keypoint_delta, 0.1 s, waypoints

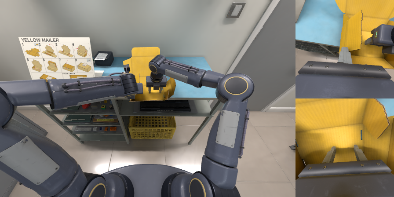R 47 518 517, 0 98 18, 100 0 2, 56. L -84 445 444, -5 77 64, 100 0 8, 0. Base. Head 0 49. Camera 535, 0 75 66, 100 0 0

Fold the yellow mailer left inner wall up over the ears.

R500508500499500497499500499 L516484510544500502464500498 B499499500 E496500
